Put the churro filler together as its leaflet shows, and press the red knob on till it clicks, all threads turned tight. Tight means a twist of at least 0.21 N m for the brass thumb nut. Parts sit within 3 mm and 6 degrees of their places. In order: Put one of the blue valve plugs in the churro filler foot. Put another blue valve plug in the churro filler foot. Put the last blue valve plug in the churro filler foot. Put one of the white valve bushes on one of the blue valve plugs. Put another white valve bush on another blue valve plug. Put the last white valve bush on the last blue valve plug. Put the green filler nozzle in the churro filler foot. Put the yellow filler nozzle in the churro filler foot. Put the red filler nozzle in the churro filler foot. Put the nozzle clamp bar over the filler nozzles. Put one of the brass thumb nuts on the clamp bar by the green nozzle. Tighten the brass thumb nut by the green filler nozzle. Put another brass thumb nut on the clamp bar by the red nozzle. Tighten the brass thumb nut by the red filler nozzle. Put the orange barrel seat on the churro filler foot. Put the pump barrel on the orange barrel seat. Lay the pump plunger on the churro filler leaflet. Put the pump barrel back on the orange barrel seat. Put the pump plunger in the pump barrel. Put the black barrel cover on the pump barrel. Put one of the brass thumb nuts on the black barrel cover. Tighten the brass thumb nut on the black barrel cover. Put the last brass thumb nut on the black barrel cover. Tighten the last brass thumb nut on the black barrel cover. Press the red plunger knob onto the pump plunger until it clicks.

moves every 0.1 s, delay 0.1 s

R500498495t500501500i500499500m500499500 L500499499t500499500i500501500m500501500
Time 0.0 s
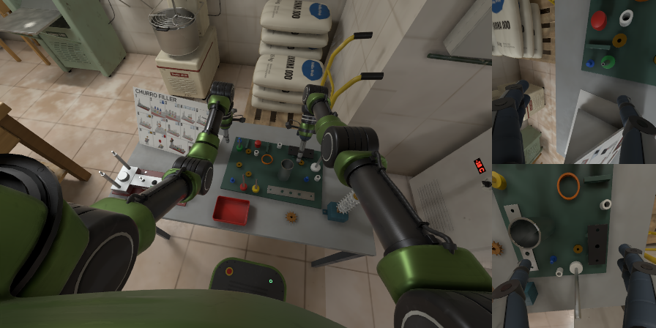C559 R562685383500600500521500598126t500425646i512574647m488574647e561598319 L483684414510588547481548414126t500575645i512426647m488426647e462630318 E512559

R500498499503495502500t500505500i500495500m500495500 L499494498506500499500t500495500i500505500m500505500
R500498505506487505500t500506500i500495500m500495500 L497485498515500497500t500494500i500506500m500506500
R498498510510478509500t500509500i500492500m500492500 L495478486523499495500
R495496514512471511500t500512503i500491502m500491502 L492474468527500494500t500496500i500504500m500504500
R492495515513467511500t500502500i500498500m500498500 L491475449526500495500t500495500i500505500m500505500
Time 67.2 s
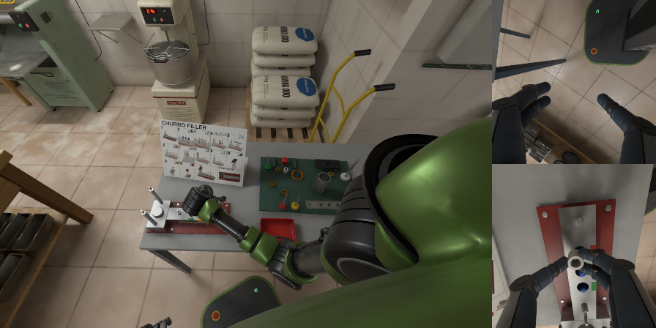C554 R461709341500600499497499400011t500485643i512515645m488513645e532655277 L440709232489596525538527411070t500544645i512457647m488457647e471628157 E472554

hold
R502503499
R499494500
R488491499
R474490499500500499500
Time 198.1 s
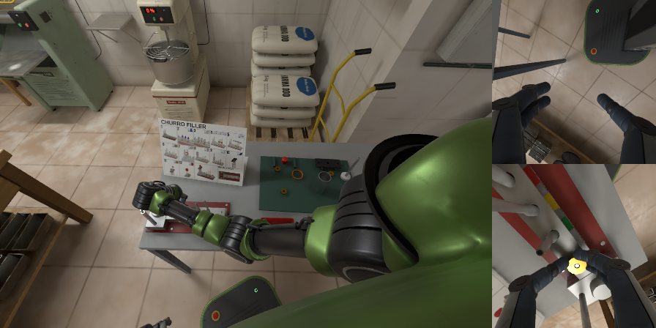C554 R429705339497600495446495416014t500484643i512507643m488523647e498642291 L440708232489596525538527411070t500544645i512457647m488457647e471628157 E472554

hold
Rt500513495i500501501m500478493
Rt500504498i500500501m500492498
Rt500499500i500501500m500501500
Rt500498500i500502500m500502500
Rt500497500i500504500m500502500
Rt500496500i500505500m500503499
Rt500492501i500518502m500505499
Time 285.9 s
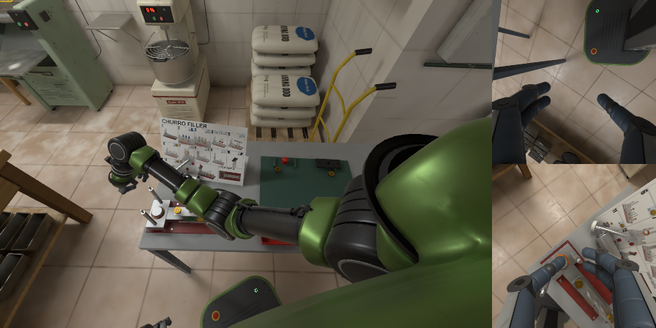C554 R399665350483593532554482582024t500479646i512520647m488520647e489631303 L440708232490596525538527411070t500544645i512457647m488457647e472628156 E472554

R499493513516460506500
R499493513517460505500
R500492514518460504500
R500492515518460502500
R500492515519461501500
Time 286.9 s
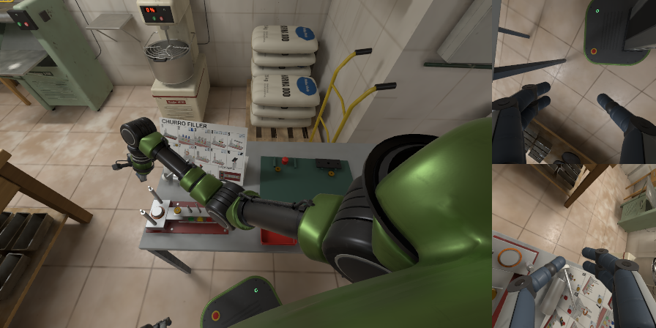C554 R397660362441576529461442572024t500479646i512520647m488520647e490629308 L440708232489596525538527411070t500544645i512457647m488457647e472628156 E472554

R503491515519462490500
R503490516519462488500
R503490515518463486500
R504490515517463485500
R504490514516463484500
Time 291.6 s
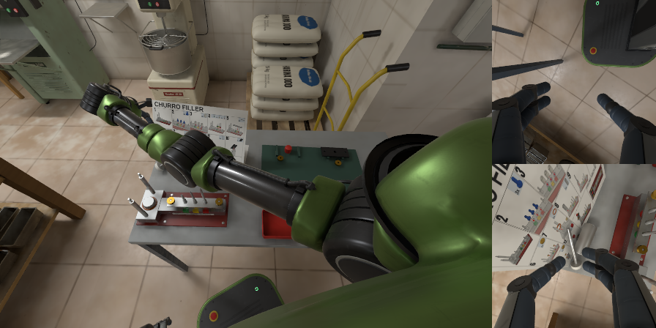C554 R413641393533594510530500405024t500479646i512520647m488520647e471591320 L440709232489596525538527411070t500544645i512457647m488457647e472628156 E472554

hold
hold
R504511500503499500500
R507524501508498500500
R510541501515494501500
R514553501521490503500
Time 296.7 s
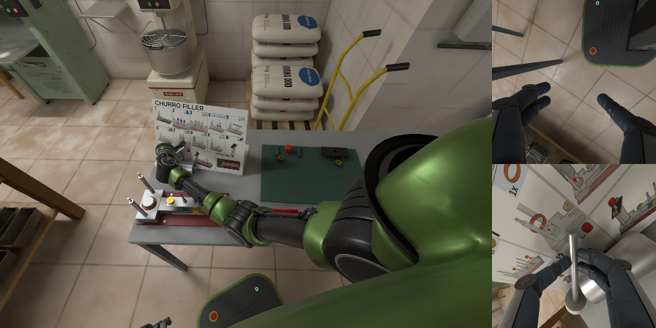C554 R423681398501577564558552437006t500489644i512512646m488510646e502640300 L440709232489596525538527411070t500544645i512457647m488457647e472628156 E472554

R502488495
R503484493
R504480491
R505477490
R505477490
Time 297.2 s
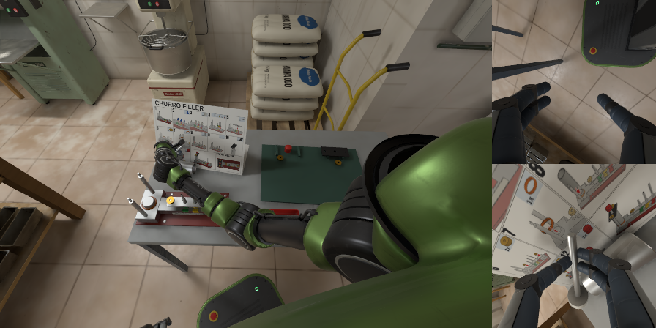C554 R423676396501577564558552437006t500489644i512512646m488511647e503642299 L440709232489596525538527411070t500544645i512457647m488457647e472628156 E472554

R505476491
R505478491
R504484494
R503491496
hold
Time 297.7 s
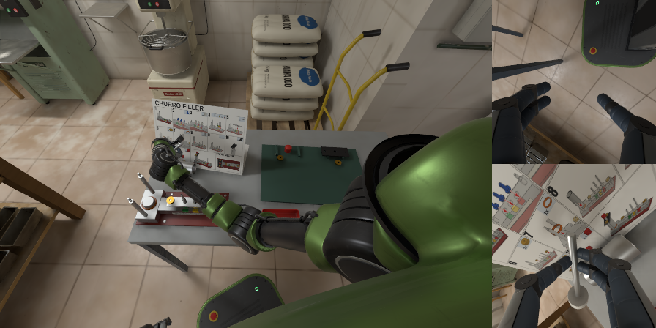C554 R425668393501577564558552437006t500489644i512512646m488511647e505643297 L440709232489596525538527411070t500544645i512457647m488457647e472628156 E472554

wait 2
R501498499
R501494499e500497500 L501495499e499496500
R501487499e500489500 L501488499e499489500
R501478499e500481500 L501478499e500480499
R501469499e500475500 L501470500e500474499
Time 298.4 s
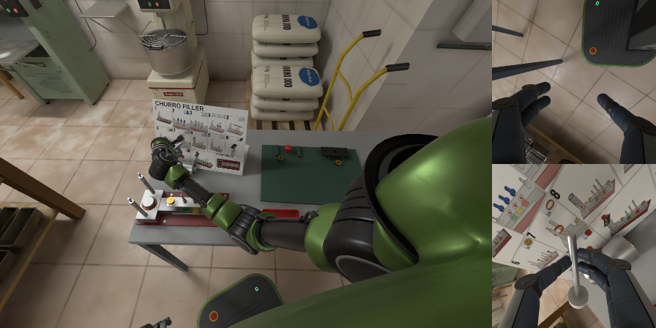C554 R425667393501577564558552437006t500489644i512512646m488511647e505643296 L440708232489596525538527411070t500544645i512457647m488457647e472628156 E472554

R501465499499500501500e500472501 L501466500e500471499
R501467499e500471501 L501468500e500471500
R501468500e500471500 L501469499e500471500
R501470500e500472500 L501471499e500471500
R501471499e501472500 L501471499e500472500
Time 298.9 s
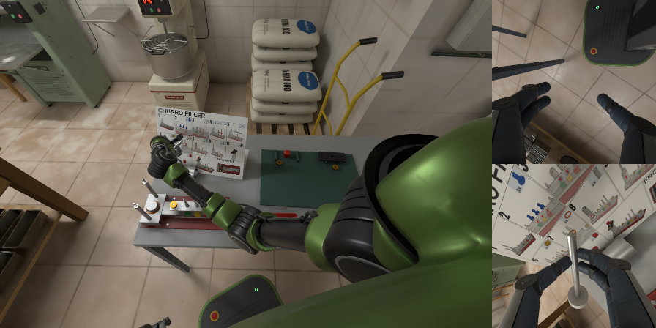C554 R425666393500577563558551437006t500489644i512512646m488511647e505643297 L440707232489596525538527411070t500544645i512457647m488457647e472628156 E472554

R501471499e501472500 L501472499e500472500
R501473499t500514494m500485494e501472499 L501474499e500472501
R501478499e501473499 L501479499e499474501
Re501481499
hold
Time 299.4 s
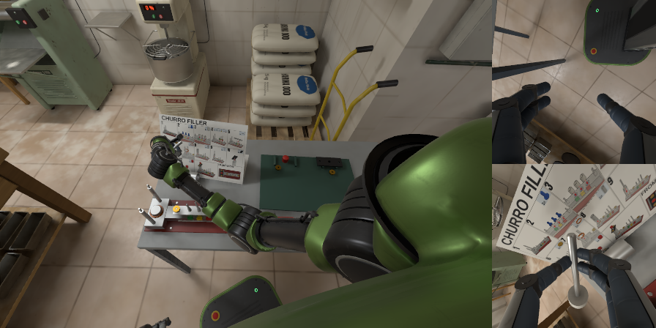C554 R425666393500577563558552437006t500488645i512511646m488511647e505643297 L440707232489596525538527411070t500544645i512457647m488457647e472628156 E472554

hold
hold
hold
R512495494500502498500
R523493489499505496500
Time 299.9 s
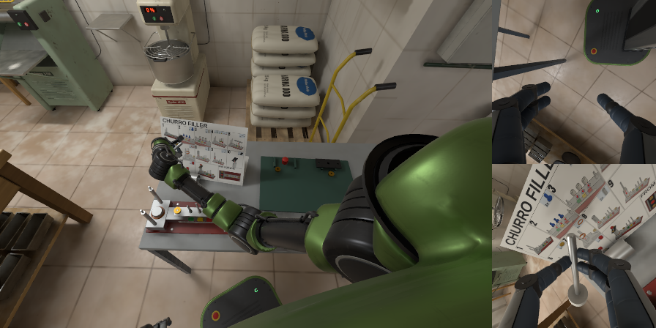C554 R425668393500577563558551437006t500488645i512511646m488510647e505643296 L440709232489596525538527411070t500544645i512457647m488457647e472628156 E472554

R538491483498509492500
R547490479496513489500t500513494i500487494m500492496
R553491477495516487500t500511495i500489496m500495498
R554493478495518485500
R554496479494519484500t500496503i500504503m500503503
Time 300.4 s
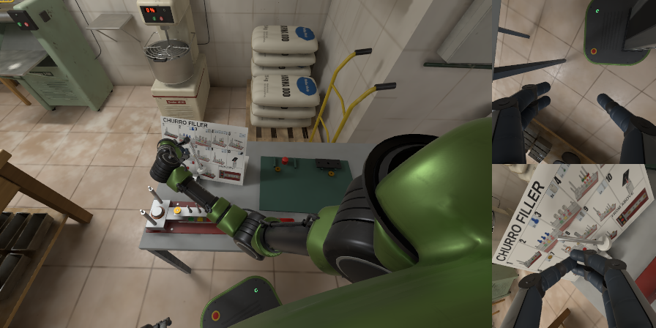C554 R438665387515579560555544428000t500496642i512503643m488502643e509646293 L440709232489596525538527411070t500544645i512457647m488457647e472628156 E472554

R552497481494520484500t500498504i500501503m500502503
R550499483494520484500
R549499484494520483500t500501500i500499500m500499500
R543500487495518485500t500509495i500492497m500492497
R529500491t500515492i500488495m500488495
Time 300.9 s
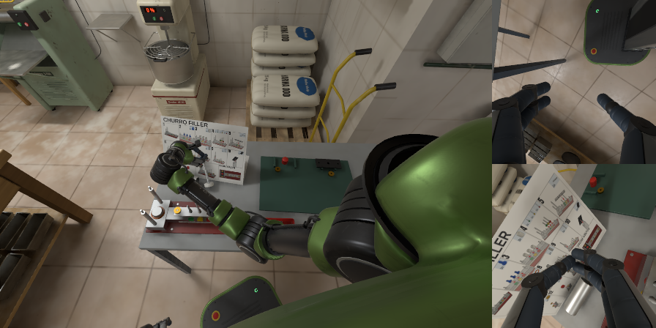C554 R459664379545576546542527413000t500494646i512505646m488504646e510647291 L440709232489596525538527411070t500544645i512457647m488457647e472628156 E472554

Rt500508496i500493497m500493497
Rt500501500i500499500m500499500
Ri500500499
Rt500501500i500499500m500499500
Ri500499500
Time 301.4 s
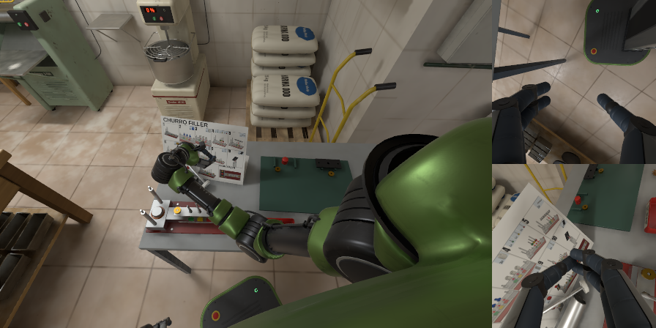C554 R466664377556573538535522409000t500495645i512503646m488503646e510647292 L440709232489596525538527411070t500544645i512457647m488457647e472628156 E472554

Rm500499499
hold
hold
hold
hold
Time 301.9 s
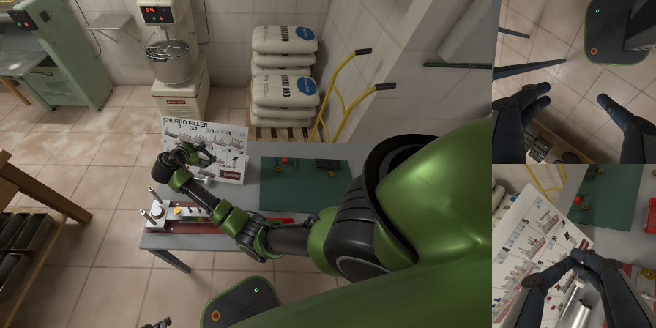C554 R466664377556573538534521409000t500495645i512504646m488503646e510647292 L440709232489596525538527411070t500544645i512457647m488457647e472628156 E472554

hold
hold
hold
hold
hold
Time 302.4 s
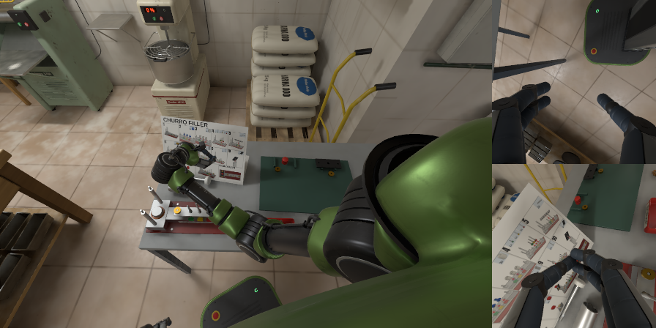C554 R466664377556573538534521409000t500495645i512504646m488503646e510647292 L440709232489596525538527411070t500544645i512457647m488457647e472628156 E472554

hold
hold
hold
hold
hold
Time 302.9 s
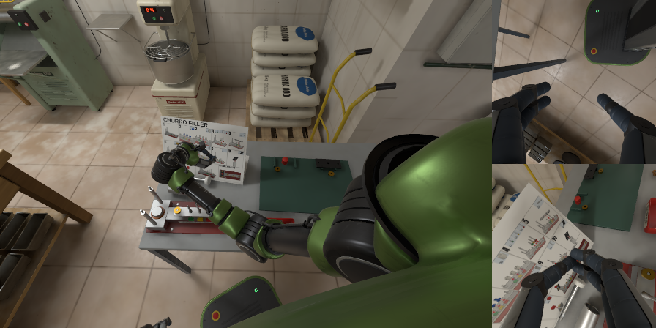C554 R466664377556573538534521409000t500495645i512504646m488503646e510647292 L440709232489596525538527411070t500544645i512457647m488457647e472628156 E472554

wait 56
R489498500497503501500
R476496500494507503500t500499500i500501500m500501500
R457494501489514507500t500490500i500510500m500510500
R443492500485520511500t500495500i500505500m500505500
R433489500482525515500t500489500i500511500m500512500
R430487498481527519500t500484500i500516500m500517500
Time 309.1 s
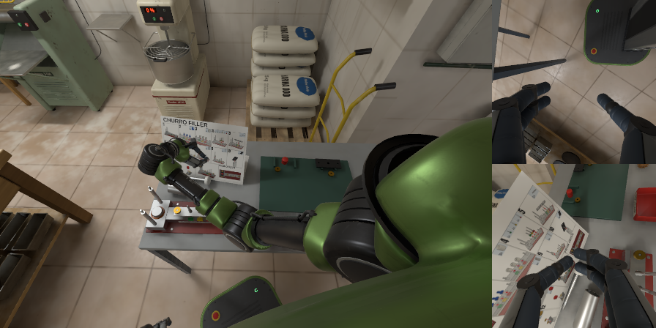C554 R455664377556579525522514404003t500489645i512509646m488509646e498639299 L440709232489596525538527411070t500544645i512457647m488457647e472628156 E472554

R433485497483527521500t500477500i500523500m500524500
R439485495485524521500t500474500i500527500m500526500
R448486494489520519500t500482500m500519500
R457489495492515516500
R467491496495511512500
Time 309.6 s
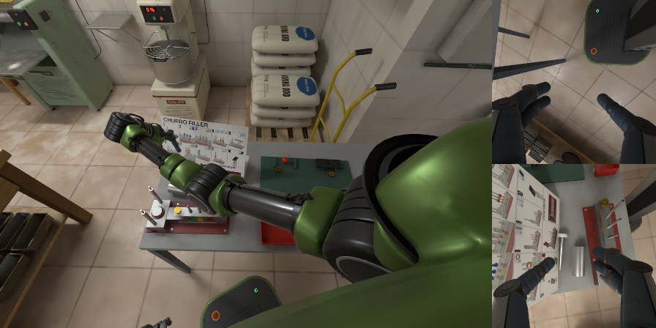C554 R429659375536593490488494401061t500460645i512538647m488538646e478611314 L440709231489596525538527411070t500544645i512457647m488457647e472628156 E472554

R475494497497507509500
R485496498
hold
hold
hold
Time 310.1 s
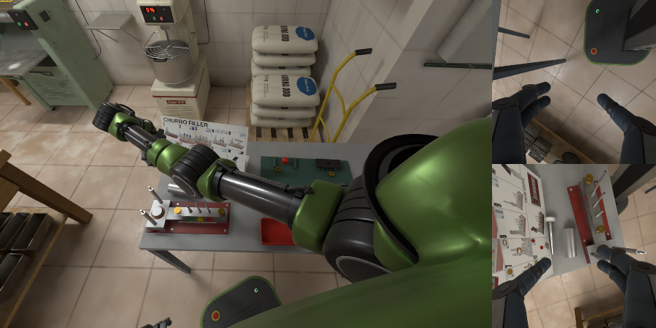C554 R419657374524596482479487403069t500457645i512542646m488542646e473600318 L440709231489596525538527411070t500544645i512457647m488457647e472628156 E472554

R502499499
hold
R502499499
hold
R502502499 L501502500
R502507499e500508500 L501507500e500508501
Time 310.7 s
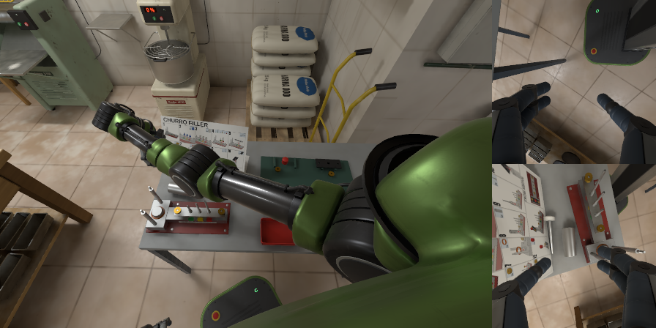C554 R418657374523596482479487403069t500457645i512542646m488542646e473600318 L440709231489596525538527411070t500544645i512457647m488457647e472628156 E472554

R502514499e500515500 L501514500e500516500
R501521500e500523500 L501522499e500523500
R501527500e500527500 L501528499e500528500
R501533500e500529501 L501534499e500531501
R501535500e500530500 L501536500e499532502
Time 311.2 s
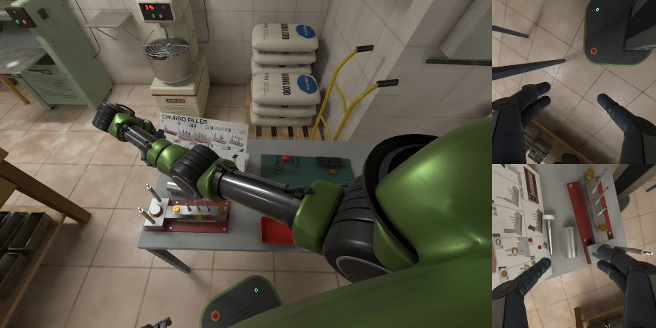C554 R418657374523596483479487403069t500457645i512542646m488542646e473600318 L440709232489596525538527411070t500544645i512457647m488457647e472628156 E472554

R501533499e500530500 L501534500e499532501
R501532499e500530500 L501532500e499531501
R502530499e500530500 L501531500e500530501
R502529499e500529500 L501529500e500529500
R502528500e500528500 L501528500e500529500
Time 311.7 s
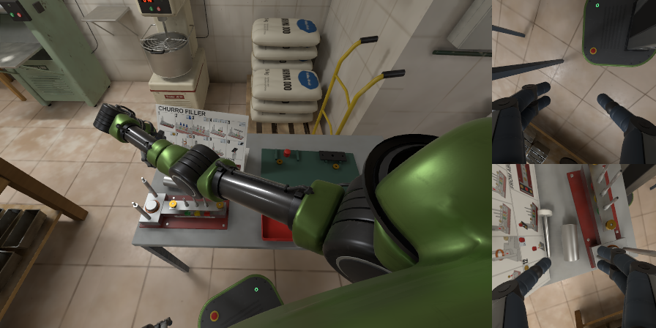C554 R418659374523596483479487403069t500457645i512542646m488542646e473601318 L440710231489596525538527411070t500544645i512457647m488457647e472630156 E472554

R501527500e500528500 L501527499e500529500
R501529500e500529500 L501529499e500530500
R501529500e500530500 L501529499e500530500
R502530499e500531500 L501530500e500531500
R502528499e500530500 L501529500e500530500
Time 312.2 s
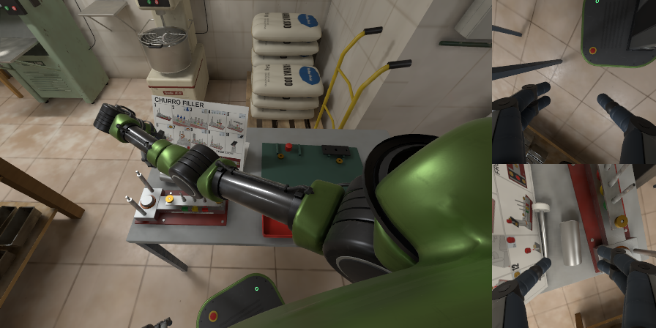C554 R418659374523596483479487403069t500457645i512542646m488542646e473600318 L440710231489596525538527411070t500544645i512457647m488457647e472629156 E472554

R502528499e500529500 L501529500e500530500
R501528500e500529500 L501529500e500529500
R501528500e500529500 L501529500e500530500
R501527500e500530500 L501528500e500530500
R501524500e500530500 L501524500e500529499
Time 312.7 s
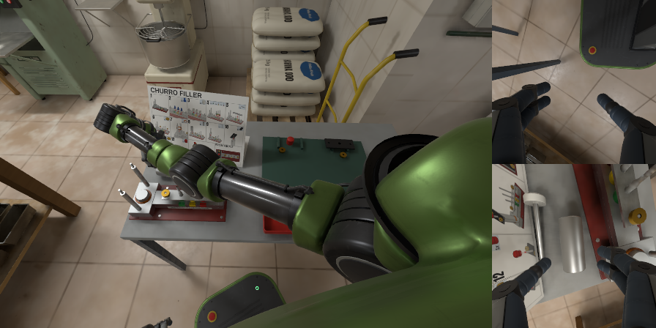C554 R419659374523596483479487403069t500457645i512542646m488542646e473601318 L440710232489596525538527411070t500544645i512457647m488457647e472630156 E472554

R501519499e500526500 L501519499e500524499
R501512499 L501512499
hold
hold
hold
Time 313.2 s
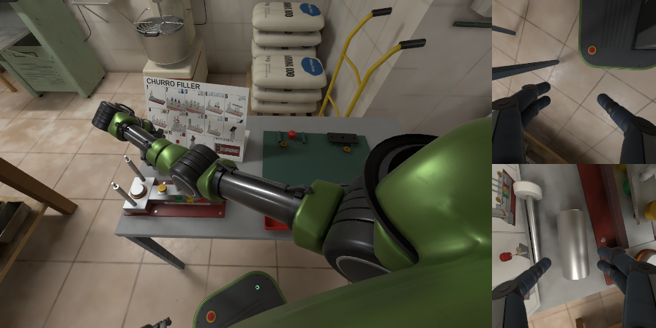C554 R418657374523596483479487403069t500457645i512542646m488542646e473600318 L440708231489596525538527411070t500544645i512457647m488457647e472628156 E472554

hold
L501500500
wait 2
R503504499
R506511497
R508518496
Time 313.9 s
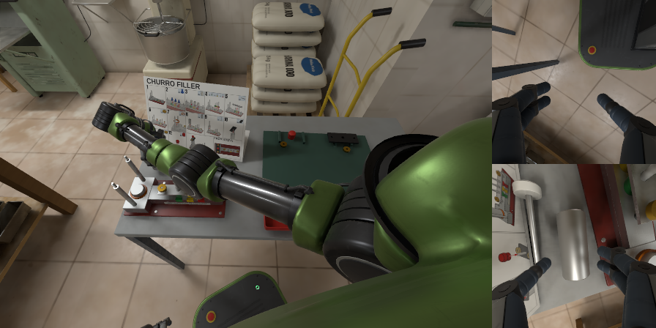C554 R419658374523596483479487403069t500457645i512542646m488542646e473600318 L440709232489596525538527411070t500544645i512457647m488457647e472628156 E472554

R509522496
R508522496
R507520496
R506517496
R504512497
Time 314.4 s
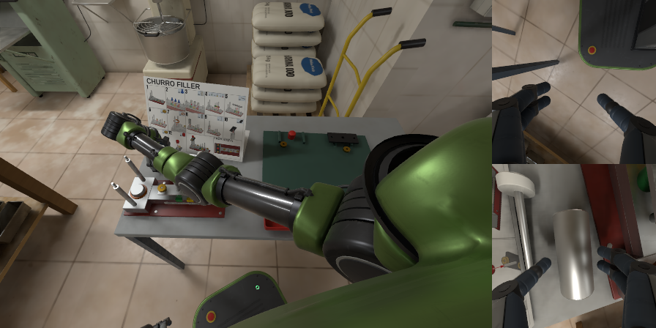C554 R421666373523596482479487403069t500457645i512542646m488542646e475606316 L440709232489596525538527411070t500544645i512457647m488457647e472628156 E472554

R503507498
hold
hold
Rt500501500i500499500m500499500
Rt500505500i500495500m500495500
hold
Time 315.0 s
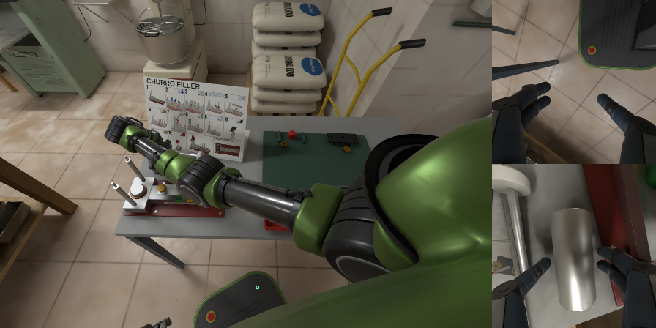C554 R422669372523596483479487403069t500457645i512542646m488542646e476607316 L440709232489596525538527411070t500544645i512457647m488457647e472628156 E472554

Rt500505500i500495500m500495500
Rt500505500i500495500m500495500
Rt500505500i500495500m500495500
Rt500505500i500495500m500495500
Rt500500501i500499500m500499500
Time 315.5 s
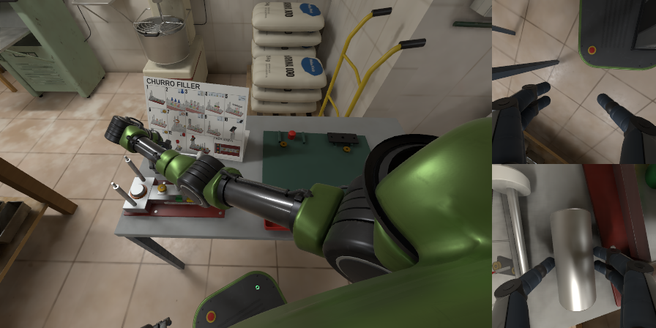C554 R422669372523596483479487403055t500464645i512536646m488536646e476607316 L440709232489596525538527411070t500544645i512457647m488457647e472628156 E472554

Rt500513497i500490498m500490498
Rt500527492i500480496m500481496
Rt500535487i500473493m500474493
Rt500533488m500473493
Rt500533487i500471492m500472492
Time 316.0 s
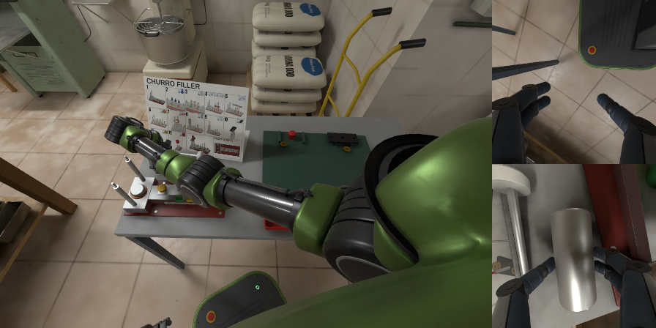C554 R422669372523596482479487403049t500468645i512534646m488534646e476607316 L440709231489596525538527411070t500544645i512457647m488457647e472628156 E472554

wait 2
R504494500
R509489499
R518483498
R528480498501500501500
R541479497502502502500
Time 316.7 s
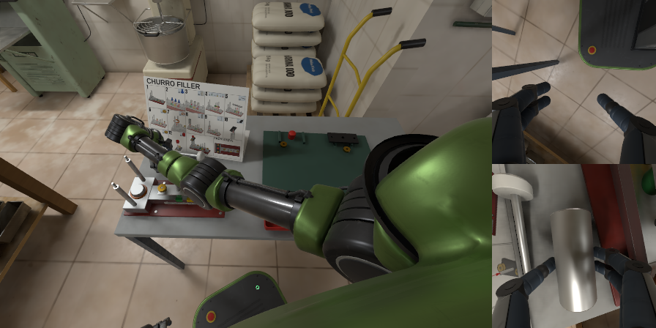C554 R424666372523596483479487403049t500468644i512534646m488534646e478611315 L440709231490596525538527411070t500544645i512457647m488457647e472628156 E472554

R550479496504504503500
R554482494508507506500
R553485494511510509500
R550487494514512511500
R546489494516514512500
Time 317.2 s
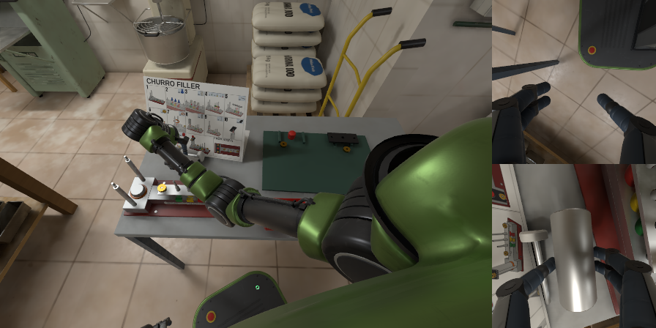C554 R441659371516598489474493404049t500468644i512534646m488534646e492629309 L440709231490596525538527411070t500544645i512457647m488457647e472628156 E472554

R543491494516514513500
R541492494516514513500
R539493495516514513500
R538493495517515513500
R537494495517515513500
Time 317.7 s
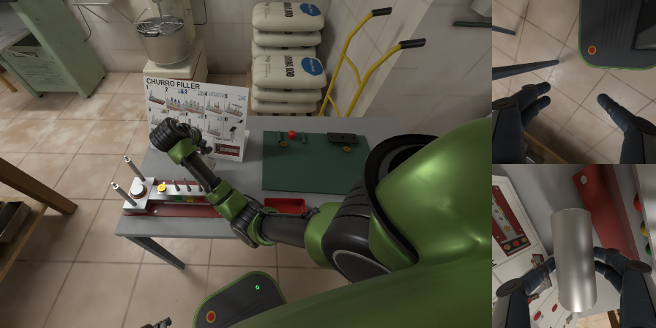C554 R457656369499600509456507410049t500468644i512534646m488534646e508643299 L440709232489596525538527411070t500544645i512457647m488457647e472628156 E472554

R536495495517515513500
R535495495516514513500
R534496495516514513500
R533496495516514513500
R532497495516514513500
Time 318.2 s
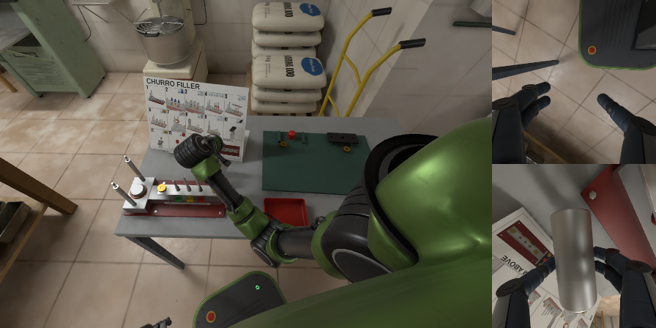C554 R470654368485593533437517424049t500468644i512534646m488534646e522652288 L440709232489596525538527411070t500544645i512457647m488457647e472628156 E472554

R531497495517514513500
R530497495517514513500
R530498495517514513500
R529498495516514513500
R528499495516514513500
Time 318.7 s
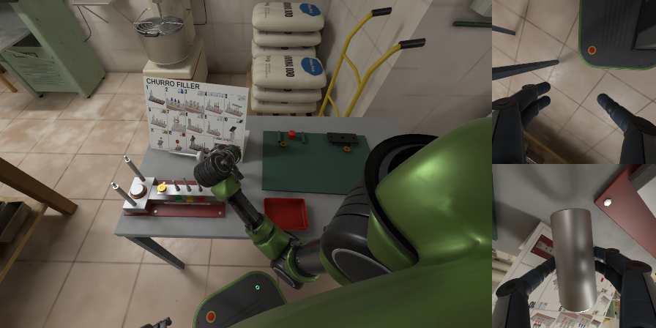C554 R482653367478580556421519442049t500468644i512534646m488534646e536656276 L440709232489596525538527411070t500544645i512457647m488457647e472628157 E472554

R527499496516514513500
R526499496517515513500
R526500496517515513500
R525501496517515513500
R524502497517514513500
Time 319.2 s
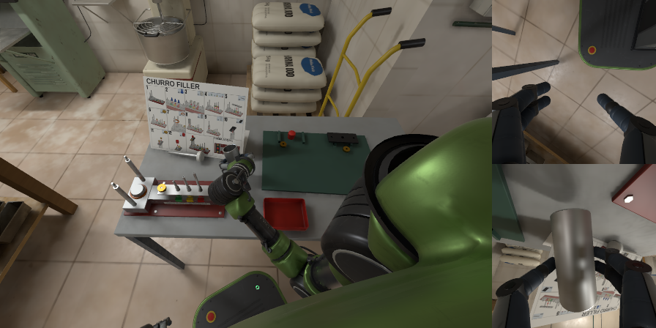C554 R492653366479561576409515462049t500468644i512534646m488534646e548656265 L440709232489596525538527411070t500544645i512457647m488457647e472628157 E472554

R522503497517514513500
R520504497516514513500
R517505497515513512500
R513505498513511510500
R508504499
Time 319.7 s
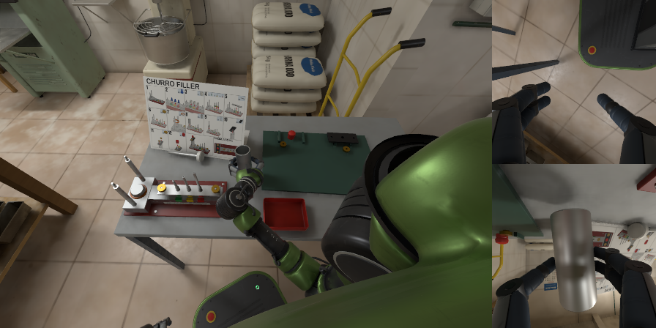C554 R501654365486539591402505483049t500468644i512534646m488534646e556655259 L440709232489596525538527411070t500544645i512457647m488457647e471628157 E472554

hold
hold
R501500500501501501500
Rt500532489m500471492
hold
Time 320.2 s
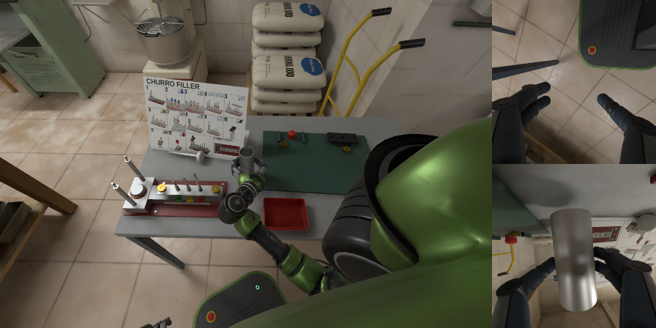C554 R503655365490532594401500489049t500468644i512534646m488534646e557655258 L440709232489596525538527411070t500544645i512457647m488457647e472628157 E472554

hold
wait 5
R500504499
R500508499
R500511499
R500510499
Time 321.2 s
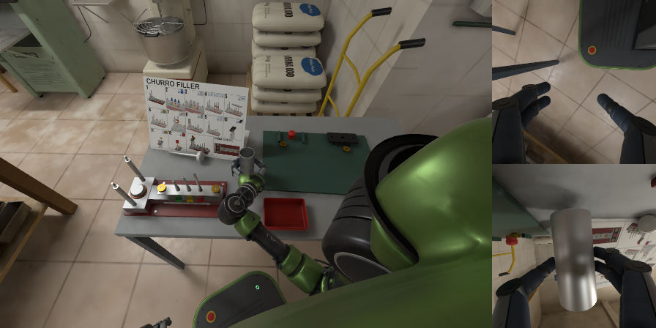C554 R503656365490531595401500490049t500468644i512534646m488534646e557655258 L440709232489596525538527411070t500544645i512457647m488457647e472628157 E472554

R500509499
R500506500
R500505500
R500504500t500525493i500478495m500478495
Rt500509498i500492499m500492499
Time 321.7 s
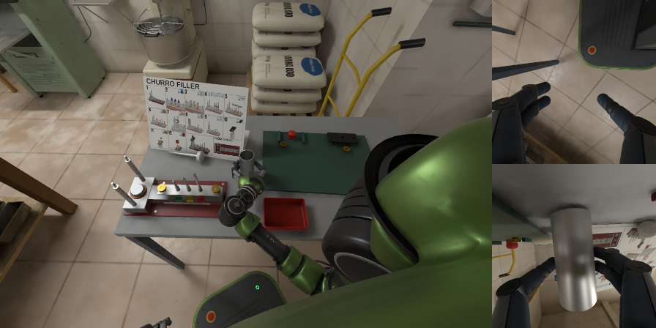C554 R503659365490531595401500490049t500468644i512534646m488534646e558655258 L440709232489596525538527411070t500544645i512457647m488457647e472628157 E472554

Rt500499500i500501500m500501500
Rt500498500i500502500m500502500
Rt500498500i500503500m500503500
Rt500497500i500504500m500504500
Rt500487500i500510500m500510500
